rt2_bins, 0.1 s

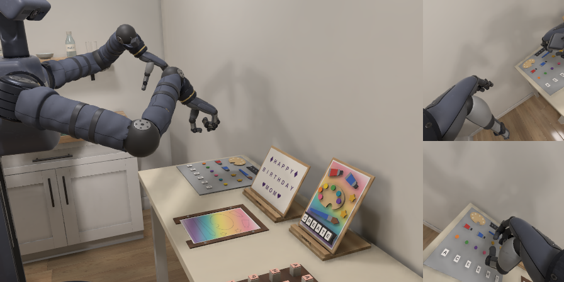R 599 -91 146, -1 0 -100, 100 3 -1, 7, tips 17 30 105, 18 62 106, 6 43 73, -10 40 65, -21 39 59. L 498 168 280, 0 0 -100, -100 0 0, 96, tips 15 12 123, 21 -106 124, 4 -106 125, -13 -107 122, -28 -104 102. Camera 254 -1282 495, 28 91 -29, 95 -30 -4

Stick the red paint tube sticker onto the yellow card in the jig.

0 136 136 120 127 128 130 232 128 127 129 128 130 129 128 128 129 128 128 129 128 128 129 128 128 128 128 128 128 0 128 128 128 128 128 128 128 128 128 128 128 128 128 128 128
